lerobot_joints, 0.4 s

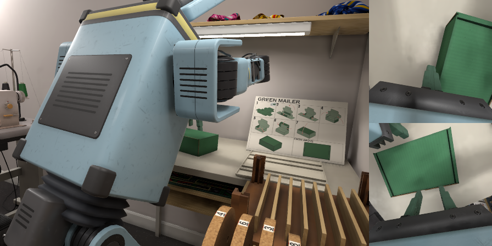R joints 126 2 -96 96 86 -82 101, 448 79 145, 18 3 -98, -12 -99 -5, 43. L joints 106 19 -78 64 86 -85 -54, 624 105 80, -2 -20 -98, -99 11 0, 0. Torso joints 390. Base. Camera -471 -528 335, 82 55 -17, 56 -83 5
{"right_j1.pos": 125.6, "right_j2.pos": 2.2, "right_j3.pos": -96.1, "right_j4.pos": 96.2, "right_j5.pos": 86.5, "right_j6.pos": -82.2, "right_j7.pos": 101.4, "right_grip.pos": 39, "left_j1.pos": 106.4, "left_j2.pos": 19.4, "left_j3.pos": -78.3, "left_j4.pos": 63.9, "left_j5.pos": 85.9, "left_j6.pos": -85.2, "left_j7.pos": -53.5, "left_grip.pos": 0, "t1.pos": 389.9, "forward.pos": 0.0, "left.pos": 0.0, "turn_left.pos": 0.0}

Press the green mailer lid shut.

{"right_j1.pos": 128.2, "right_j2.pos": 17.0, "right_j3.pos": -93.9, "right_j4.pos": 115.0, "right_j5.pos": 83.8, "right_j6.pos": -81.2, "right_j7.pos": 106.3, "right_grip.pos": 79, "left_j1.pos": 111.6, "left_j2.pos": 28.9, "left_j3.pos": -76.5, "left_j4.pos": 72.6, "left_j5.pos": 89.3, "left_j6.pos": -89.3, "left_j7.pos": -43.5, "left_grip.pos": 40, "t1.pos": 387.6, "forward.pos": 0.0, "left.pos": 0.0, "turn_left.pos": 0.0}
